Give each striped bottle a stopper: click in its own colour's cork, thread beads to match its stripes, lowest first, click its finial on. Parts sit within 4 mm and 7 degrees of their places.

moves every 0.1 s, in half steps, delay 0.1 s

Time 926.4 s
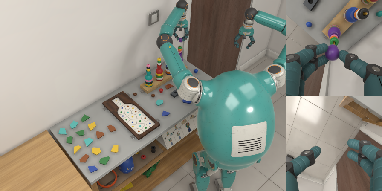C546 R649796644500600500406500535045t500468645i512530646m488531646e712754606 L551790665500600499401500517016t500516645i512482646m488483646e519750599

L500500500
L498502500t500483492i500515494m500515494
L496516501t500477488i500519492m500519492
L495530503502500499500t500476488i500520492m500520492
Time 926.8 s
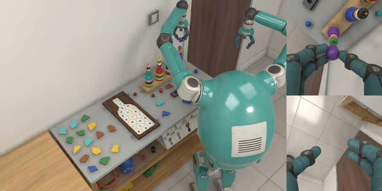C546 R650796644500600500406500535045t500468645i512530646m488531646e712754606 L550792665499600499401500516016t500515645i512482646m488483646e519750599

L498534501
L500530500i500520492
L500526500
L500520500
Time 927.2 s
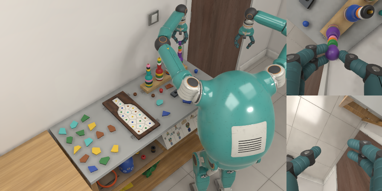C546 R649796644500600500406500535045t500468645i512530646m488531646e712754606 L550798665500600501401500516015t500515645i512482646m488483646e516754599

L500518500
L498516501
L498516501
L498520500
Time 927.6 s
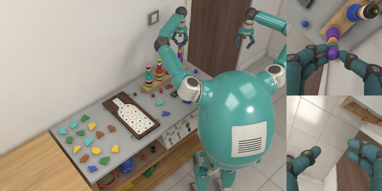C546 R650796644500600500406500535045t500468645i512530646m488531646e712753606 L550801665500600501401500517015t500515645i512482646m488483646e515755599

L498524501
L498528501498500501500
L498528501t500476487i500519493
hold
L498522501
L498514501
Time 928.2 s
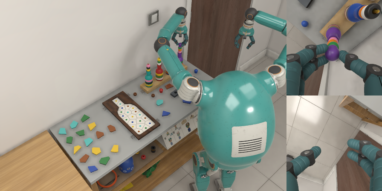C546 R650796643500600500406500535045t500468645i512530646m488531646e712754606 L550801665501600501401501517015t500515644i512482646m488483646e515755599

L498504501
L498494501
L498488501
L500482500
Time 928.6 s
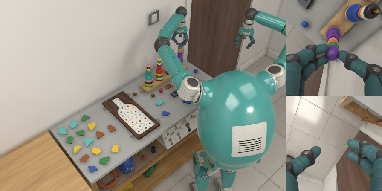C546 R649796644500600500406500535045t500468645i512530646m488531646e712754606 L550801665500600500401500516015t500515644i512482646m488483646e516755599

L500486498
hold
hold
hold
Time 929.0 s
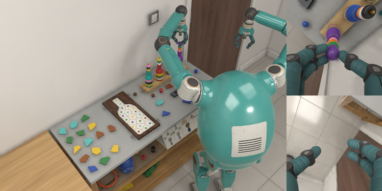C546 R650796644500600500406500535045t500468645i512530646m488531646e712753606 L550799665500600500401500517015t500515644i512482646m488483646e516754599

L500504500
L500508500
L500510500
L500510500
L500504500
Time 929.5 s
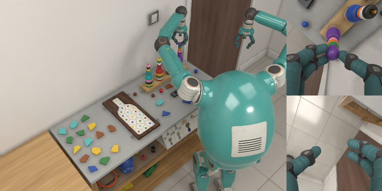C546 R650796644500600500406500535045t500468645i512530646m488531646e712754606 L550800665500600500401500516015t500515644i512482646m488483646e515755599

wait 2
L500500500t500481492i500514495m500515495
Lt500494498i500505499m500505499
Lt500501500i500499500m500499500
L500498500t500502500i500498500m500498500
L500480500t500502500i500497500m500497500
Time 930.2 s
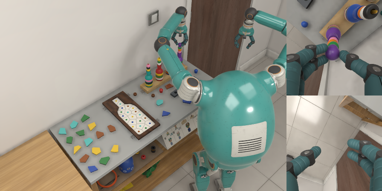C546 R649796644500600500406500535045t500468645i512530646m488531646e712753606 L550801665500600500401500516019t500517645i512481646m488482647e515755599

L509462498t500503500i500496500m500496500
L536456488t500512500i500489500m500489500
L563464478t500512500i500491500
L581484471
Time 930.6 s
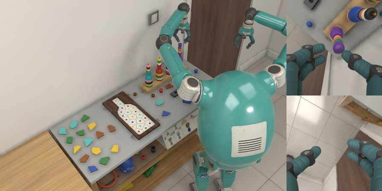C546 R649796644500600500406500535045t500468645i512530646m488531646e712754606 L557792663500600500401500517037t500527645i512472646m488473647e519750600

L587508471t500505500
L586530473
L578548475m500499500
L556570480e510526509
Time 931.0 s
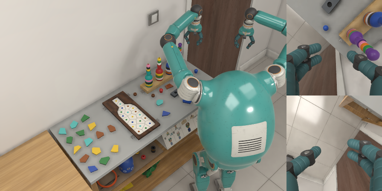C546 R650796644500600500406500535045t500468645i512530646m488531646e712754606 L576798656500600500401500516044t500531645i512470646m488470647e525752602

L533586489
L515594495
L506598499
L500598502
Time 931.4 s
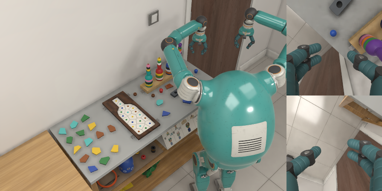C546 R649796644500600500406500535045t500468645i512530646m488531646e712753606 L580818655500600500401500516045t500531645i512470646m488470647e525761604

L500598502
L500596500
L500590500
L500570500
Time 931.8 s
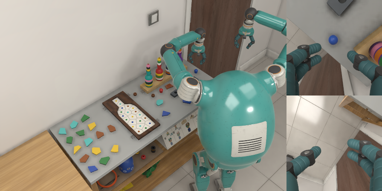C546 R649796644500600500406500535045t500468645i512530646m488531646e712753606 L581839655500600500401500517045t500531645i512470646m488470647e525772605

L498548501
L500524502
hold
hold
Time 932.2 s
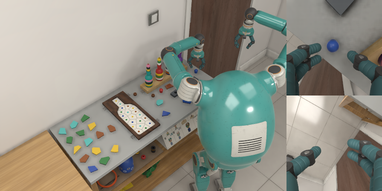C546 R650796644500600500406500535045t500468645i512530646m488531646e712753606 L580846655500600500401500517045t500531645i512470646m488470647e525776605

hold
L500508498t500496500i500504500m500505500
L501516496
L501522496500502502500t500496500i500504500m500505500
L500522498t500496500i500504500m500505500
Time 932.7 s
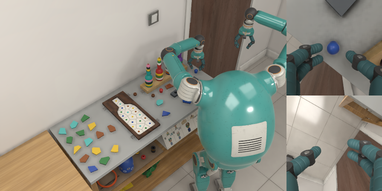C546 R649796644500600500406500535045t500468645i512530646m488531646e712753606 L581848654500600500401500517037t500528645i512473646m488474646e525778605

L500522500t500496500i500504500m500505500
L500518500t500496500i500504500m500505500
L500512500t500496500i500504500m500505500
Lt500496500i500504500m500505500
